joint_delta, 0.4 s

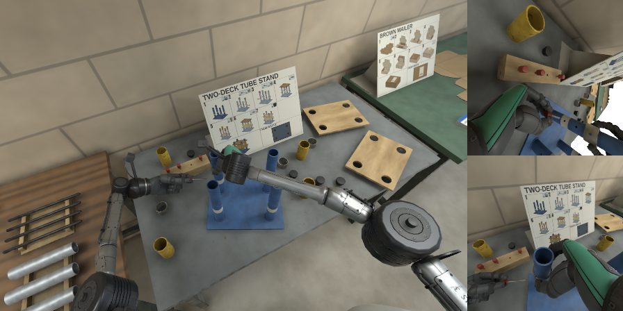R joints 97 -18 -94 52 -126 62 -71, 591 270 168, 9 50 -86, 95 -30 -7, 36, tips 15 19 124, 24 70 125, 6 71 125, -10 43 56, -22 42 51. L joints 49 54 -35 47 126 -74 39, 580 385 88, 7 -100 -2, -64 -6 77, 5, tips 15 -35 124, 24 -55 126, 6 -56 125, -10 -42 56, -22 -42 51. Torso joints 212. Base. Camera 172 164 770, 61 8 -79, 7 -100 -4

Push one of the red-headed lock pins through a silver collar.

R439487478470449462518485t501515497i499493498m501493498r500500500l500500500 L499501501502501500500495t503488496i498508497m500504498r499500501l501501501 B500500500
